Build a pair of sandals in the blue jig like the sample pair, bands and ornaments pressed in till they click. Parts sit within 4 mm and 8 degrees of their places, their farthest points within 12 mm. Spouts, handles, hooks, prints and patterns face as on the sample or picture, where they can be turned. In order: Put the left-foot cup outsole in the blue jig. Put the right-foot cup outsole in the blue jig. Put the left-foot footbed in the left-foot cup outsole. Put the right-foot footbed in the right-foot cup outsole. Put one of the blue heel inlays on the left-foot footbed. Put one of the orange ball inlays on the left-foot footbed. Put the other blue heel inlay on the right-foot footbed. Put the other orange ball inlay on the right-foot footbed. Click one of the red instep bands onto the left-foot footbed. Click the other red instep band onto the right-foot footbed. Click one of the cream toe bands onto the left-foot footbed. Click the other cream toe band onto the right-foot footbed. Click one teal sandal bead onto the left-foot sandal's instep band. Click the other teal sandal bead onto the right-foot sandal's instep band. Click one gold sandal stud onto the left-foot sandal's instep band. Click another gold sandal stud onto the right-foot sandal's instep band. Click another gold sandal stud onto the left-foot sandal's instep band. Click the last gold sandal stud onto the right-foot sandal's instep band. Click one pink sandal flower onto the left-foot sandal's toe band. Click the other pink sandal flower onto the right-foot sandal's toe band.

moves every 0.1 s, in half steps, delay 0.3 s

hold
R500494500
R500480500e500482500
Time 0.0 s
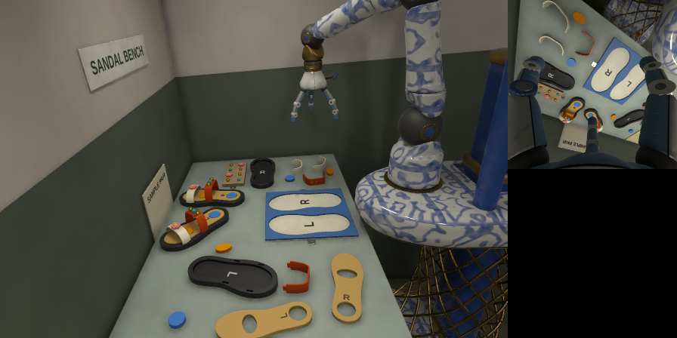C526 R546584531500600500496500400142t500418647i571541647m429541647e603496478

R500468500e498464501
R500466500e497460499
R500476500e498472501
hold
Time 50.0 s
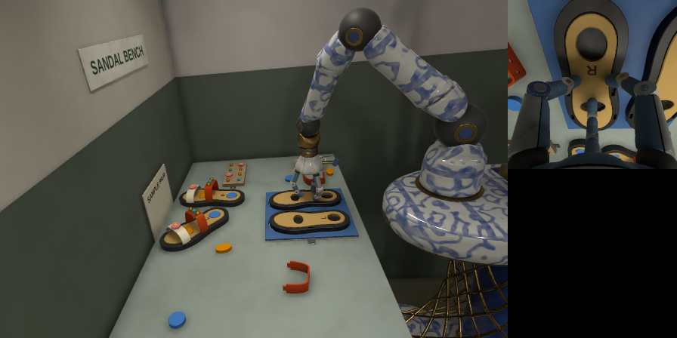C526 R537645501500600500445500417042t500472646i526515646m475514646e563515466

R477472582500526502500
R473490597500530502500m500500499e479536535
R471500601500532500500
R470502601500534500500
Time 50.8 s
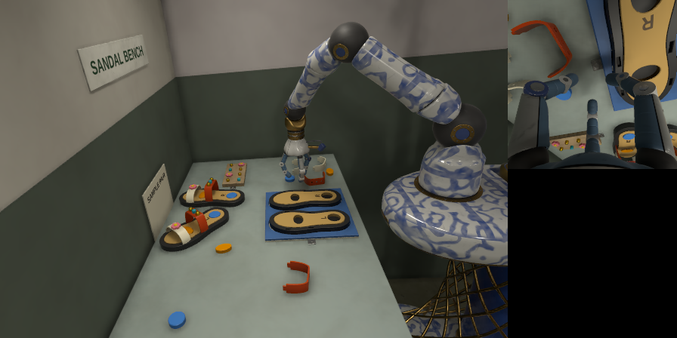C526 R529639528500600499422500438048t500467647i528516647m472516646e559524475

R492520527
hold
hold
R500500498502500500500
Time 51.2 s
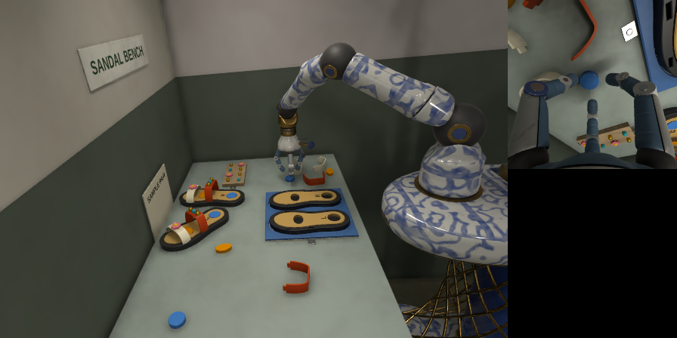C526 R524643544500600499412500452048t500467647i528516647m472516646e556536486

R500500500
hold
R500500500
R500510502
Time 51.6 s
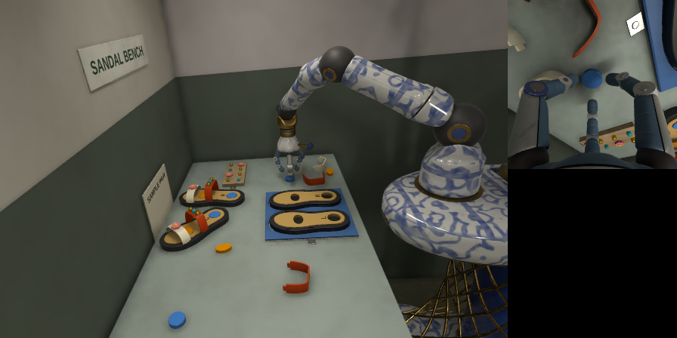C526 R524644546500600500411500454049t500467647i528516647m472516646e556537486

R500520502
R500526502
R500528500t500503500i498499499m502499500
R500522500500500502500t500503499i495498498m503498499
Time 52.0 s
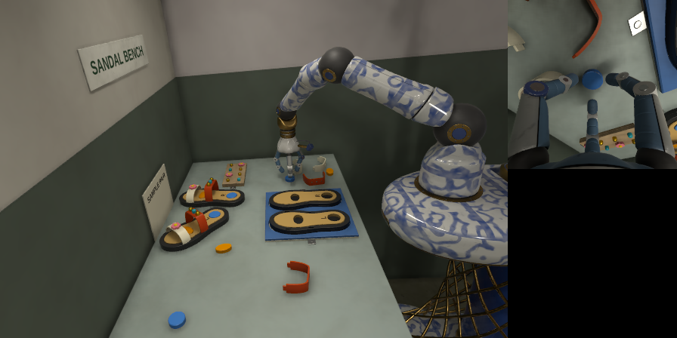C526 R524646546500600500411500454049t500467647i528516647m472516646e556537487

R500512500t500507498i490495497m508495498
Rt500501500i499500500m501499500
Rt500504499i496498499m504497499
Rt500498501i502501501m498501501
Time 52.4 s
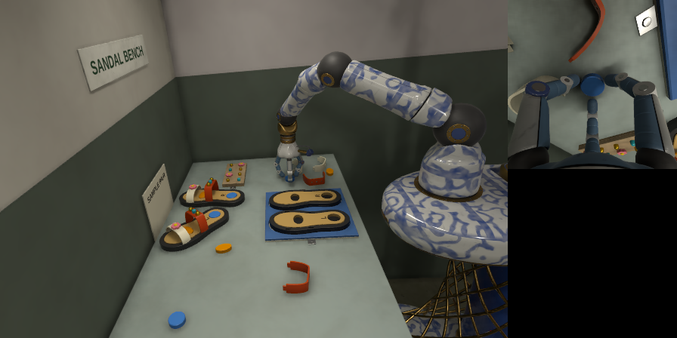C526 R523651546499600500411499454045t500469647i526515646m473516646e555541488

Rt500503499i496497499m504498499
Rt500507498i491495497m509495497
Rt500510497i488493495m513493495
hold
Rt500507498i492495497m509495497
Rt500503499i496497499m504498499
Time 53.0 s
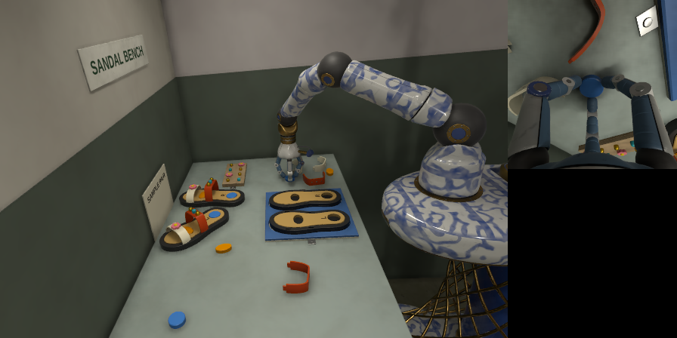C526 R523651546499600500411499454034t500473646i520512645m478513645e555541488

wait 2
R500494500
R502486498
R505472481e501472478
R510462458e503454461
R519466431e507440449
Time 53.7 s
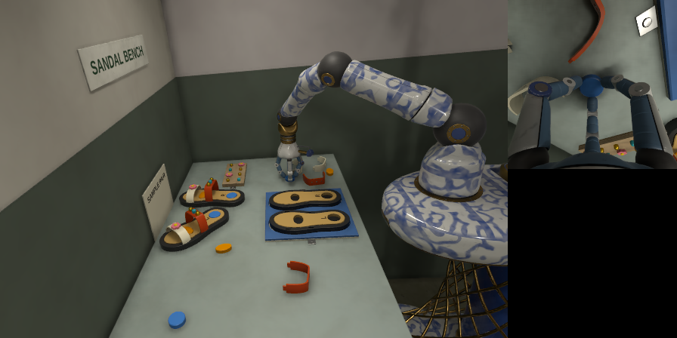C526 R523651546499600500411499454034t500474646i520512646m479513646e556540488

R524476412e512438442
R527482403e514442440
R527486401e516448441
R527488401e518452443
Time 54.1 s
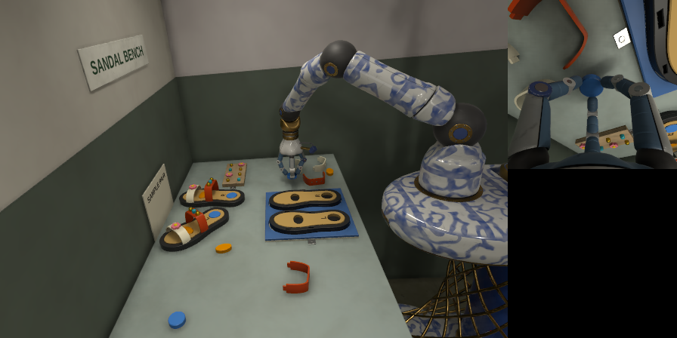C526 R525645540499600500411499454034t500474646i520512646m479513646e557531481

R527490401e521456445
R527490401e521458447
R527490401e523462446
R527490403e527466448
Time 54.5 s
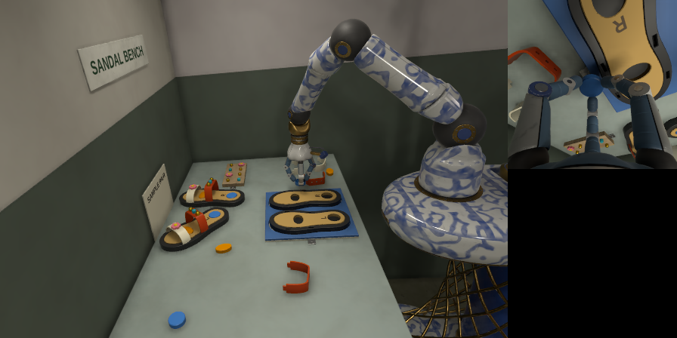C526 R532641517498600501411499454034t500474646i520512646m479513646e560519468

R525492404i495498498m504496498e529470450
R525494404e527472450
R526498408498498498500e524478454
R520510427
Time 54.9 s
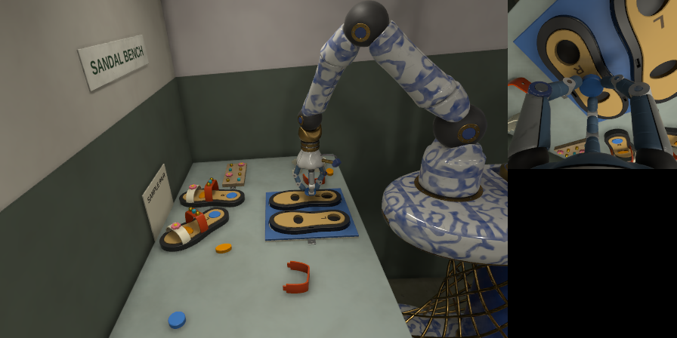C526 R537639498499600501411499454034t500474646i520512646m479513646e566510456

R513520450
R507516475
R503506492500500500500
hold
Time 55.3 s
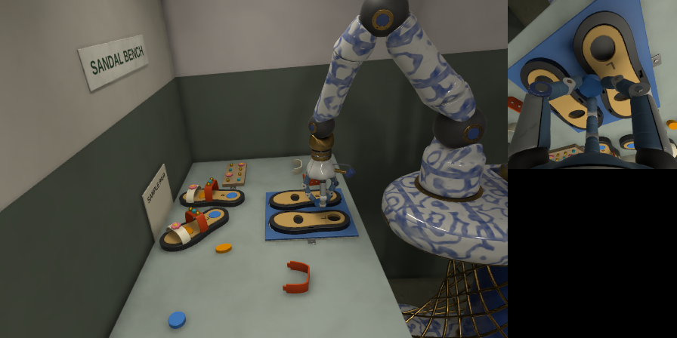C526 R543639476499600500411499454034t500474646i520512646m478512646e571506447

hold
hold
hold
Ri496496498m505498498 B498502500
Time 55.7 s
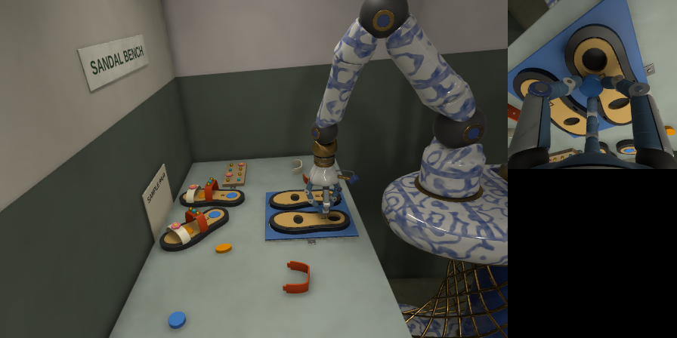C526 R544641473499600500411499454034t500474646i520512646m478512646e570506446

B491506500
B483511500
B481513500
R502498500 B486510500
hold
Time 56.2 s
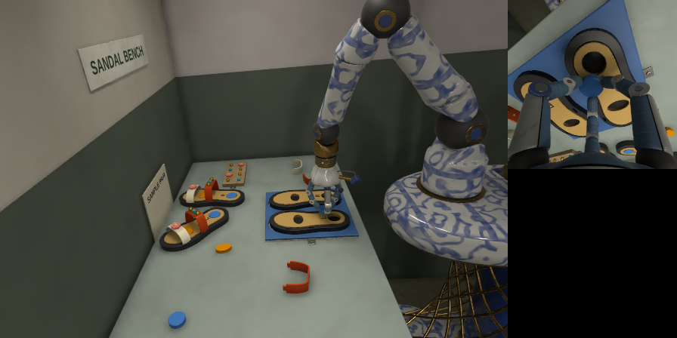C526 R546641471499600500411499454034t500474646i520511646m479512646e572506445

hold
hold
hold
hold
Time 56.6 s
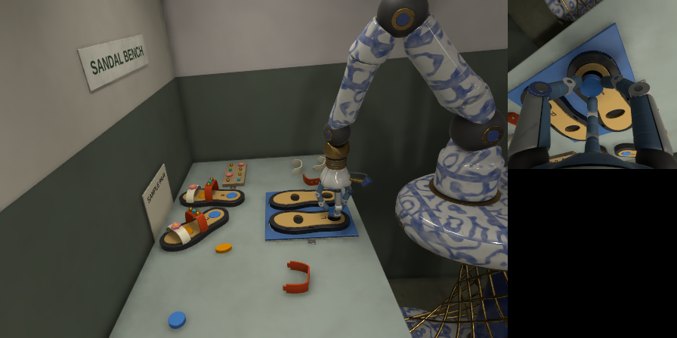C526 R551641467499600500411499454034t500474646i520511646m479512646e578506441

hold
R500508498498500500500
R499516496i494498498m503497499
R499518496498500500500
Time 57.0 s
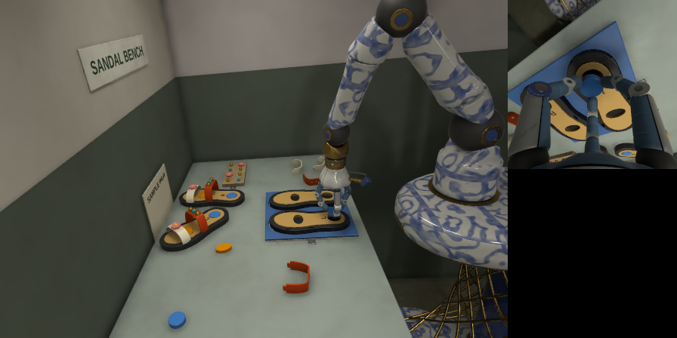C526 R551641468499600500411499454034t500474646i520511646m479512646e577506441

R500516498
R500510500
hold
Ri496496498m505498498
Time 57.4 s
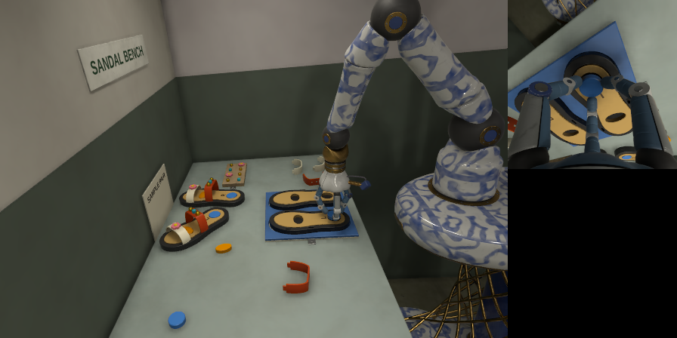C526 R551644467499600499411499454034t500474646i520512646m478512646e576507443

hold
Rt500503500i497497499m504498499
Rt500501500i499499500m501499500
Rt500500499i500501500m499500500
Rt500499499i501501500m498501500
Rt500498500i501502500m498501500
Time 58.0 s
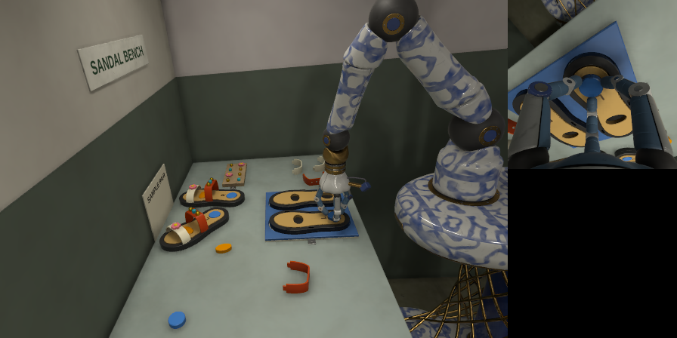C526 R551645467499600499411498454034t500473646i520511646m478512646e575508444

Ri501501500m498501500
R500498500i501501500
R500486500i503501500m499501500
R500474500t500502501i499499501m502500501
R502480500t500507501i493496501m507497501
Rt500511500i490494500m510495500
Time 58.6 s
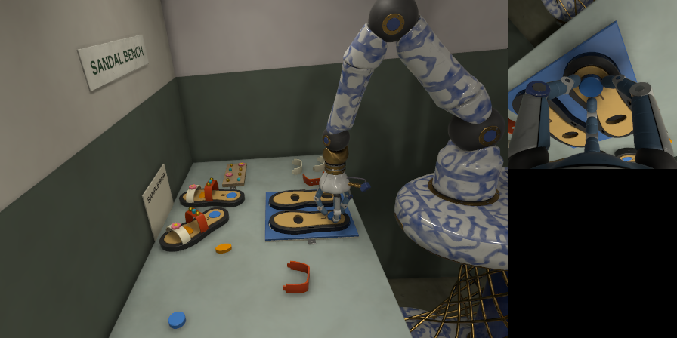C526 R551645467499600499411498454039t500471646i522513646m476513646e575508444

R500500502t500513500i489493500m511494500
Rt500512500i495497500m510494500
Rt500505500i495497500m505497500
R500500502i498499499m502499499
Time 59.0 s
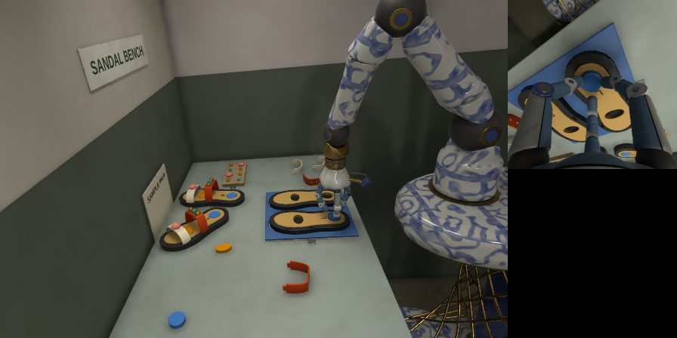C526 R551641467499600499411498454028t500477647i518510647m480511647e577506442

R502500502502500500500t500506497i490494496m508496496
Rt500503500i498499500m502499500
R500500500t500506497i492496496m508496496
R500504500t500512494i485492490m515491491
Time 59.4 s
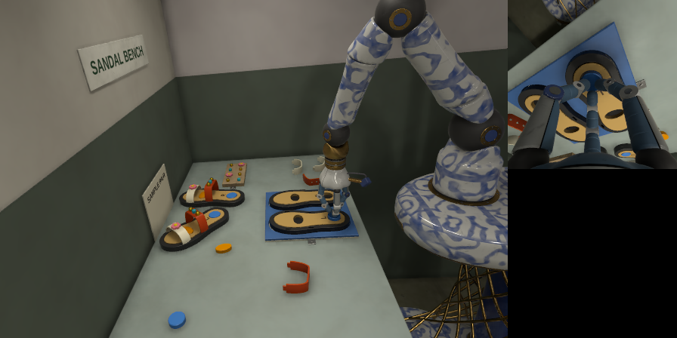C526 R551641467499600499411498454010t500487647i511506647m489506647e577506442

R500514500t500499501i502501501m498501501
R500524500m497502502
R500530500
R500532500t500498501i502501501
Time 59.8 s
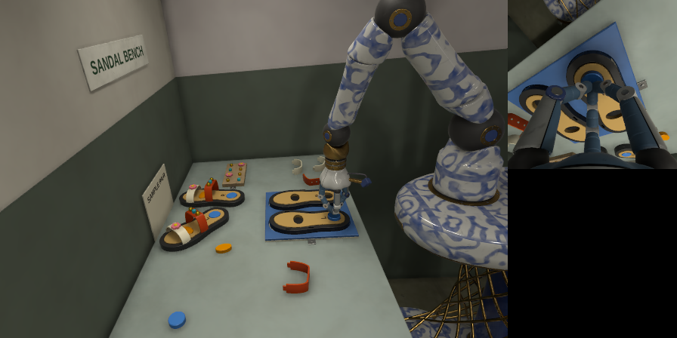C526 R551642467499600500411499454000t500492645i506504645m493504645e577506442

R500528500i503501501
R498528500500500498500t500496502i503501502
Rt500499501i499499500m501499500
Rt500504498i493495496m507495496
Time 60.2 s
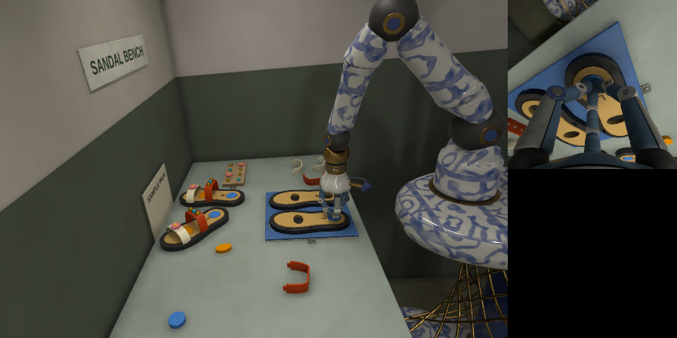C526 R551645467499600500411499454001t500492645i507505645m492505645e574508444

R498522500t500507497i490493494m510494494
R498504498t500504499i494496497m506496497
R501482504t500496502i502501501m498501501
R505464534500496500500t500486503i512506503m489506503
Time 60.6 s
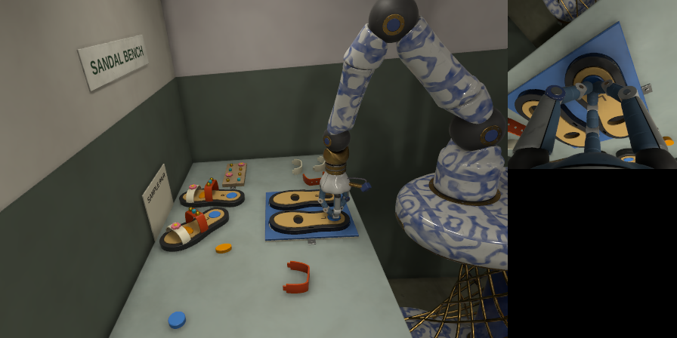C526 R551646468499600500411499454000t500493644i506504644m493504644e574509444

R513458565500490500500t500481502i517509502m483509502
R517472591500486500500t500481501i518510502m482510502e512492543
R516490605500482500500t500488500e500506559
R517498611500482500500e497514567
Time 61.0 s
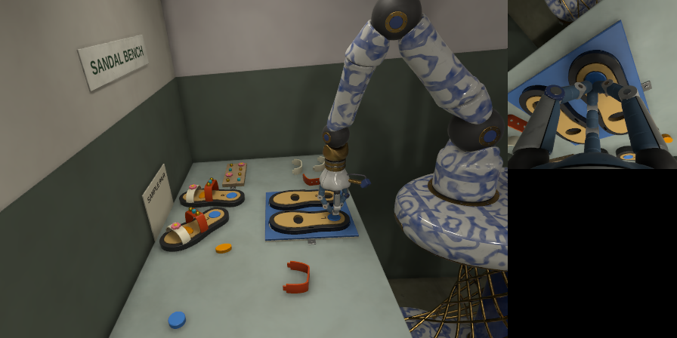C526 R552642470500600500412500453006t500488645i509505645m491505645e577507444

R519502610500482500500e497518567
R519502610502482500500e497520567
R519502610502482500500e499522567
R519502612500482500500e501526568
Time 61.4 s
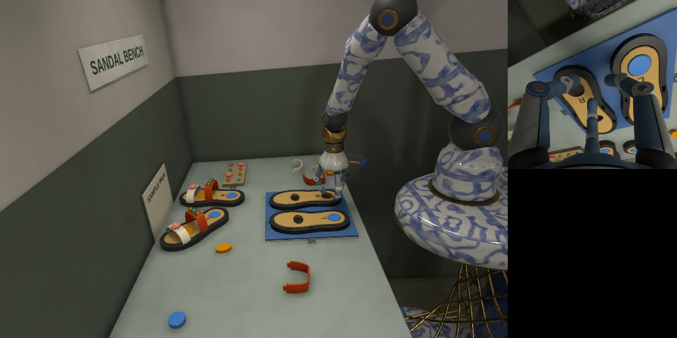C526 R555638492499600499418499442044t500470646i526515647m474515647e578507456

R519504610500482500500e503530566
R519504610502482500500e505532566
R519502610502482502500e507534566
R519504610502484502500e509540565
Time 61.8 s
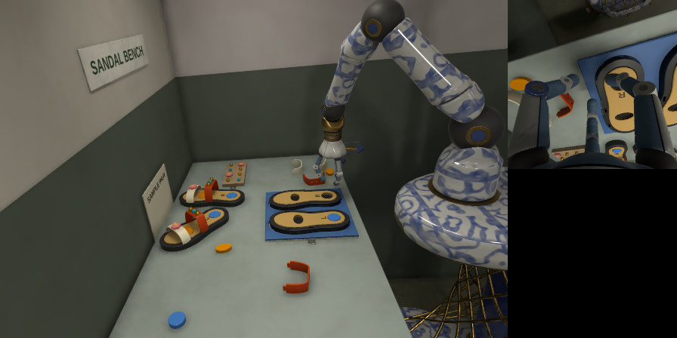C526 R559639516500600499427499432046t500469646i527515647m473515647e578512471

R516510603502484500500
R513520583502486500500
R508528559502490502500
R504520532
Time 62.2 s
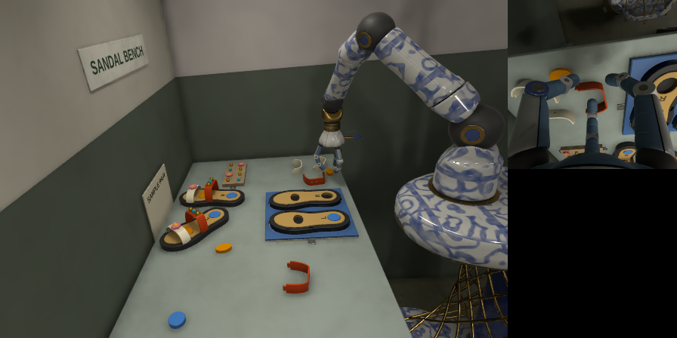C526 R563639541499600499437499422046t500469646i527515647m473515647e580520485

hold
R498500498500500500500
hold
hold
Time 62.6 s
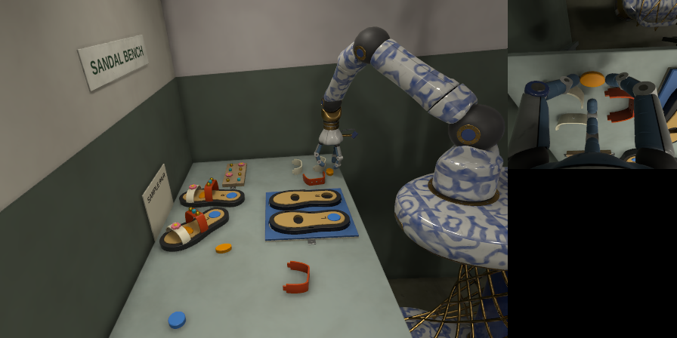C526 R565644554499600499443499418046t500469646i527515647m473515647e581528495

R502512498502502500500
R501524496
R499528496
R500526498t500502500i498499500m503499500
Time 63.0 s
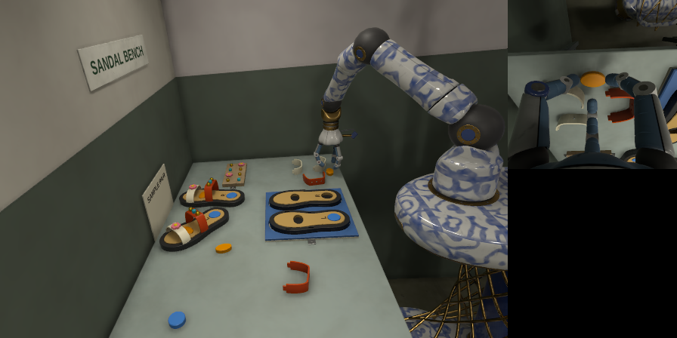C526 R565644554499600499443499418046t500469646i527515647m473515647e581528495

R500520500t500503499i495497498m505497498
R500512502t500502500i498499500m502499500
R500506500t500503500i496498499m504498499
Rt500506498i492495497m508495497
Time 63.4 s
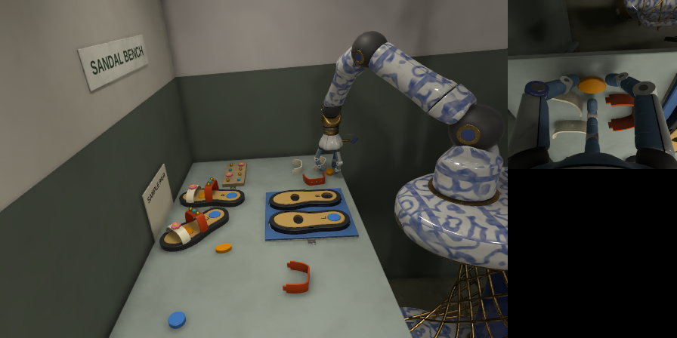C526 R565650554500600500442500418045t500470646i527515647m473515647e580531497

Rt500500501i501501500m499501500
Ri502501501m498501501
Rt500502500i497499500m503499500
Rt500508497i490495497m510494497
